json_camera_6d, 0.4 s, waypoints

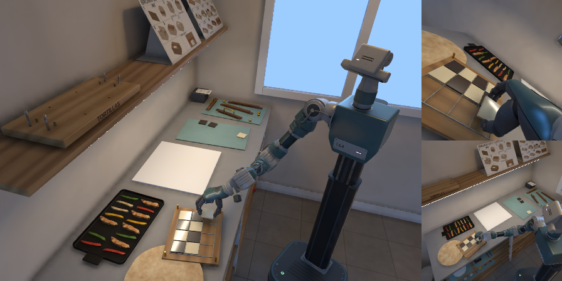R -13 307 1277, -22 87 45, -97 -23 -3, 47, tips 15 15 125, 24 77 125, 7 77 125, -10 43 56, -22 42 51. Base. Camera 1009, 3 -84 -53
{"arm": {"position": [-0.013, 0.307, 1.277], "rotation": [-0.079, 0.442, -0.893, -0.973, -0.228, -0.027], "gripper": 0.047, "thumb": [0.015, 0.015, 0.125], "index": [0.024, 0.077, 0.125], "middle": [0.007, 0.077, 0.125], "ring": [-0.010, 0.043, 0.056], "little": [-0.022, 0.042, 0.051]}, "base": [0.000, 0.000, 0.000]}

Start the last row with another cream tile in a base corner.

{"arm": {"position": [-0.002, 0.316, 1.278], "rotation": [-0.083, 0.439, -0.895, -0.972, -0.235, -0.025], "gripper": 0.033, "thumb": [0.017, 0.029, 0.123], "index": [0.023, 0.070, 0.124], "middle": [0.006, 0.071, 0.124], "ring": [-0.010, 0.043, 0.056], "little": [-0.022, 0.042, 0.051]}, "base": [0.000, 0.000, 0.000]}
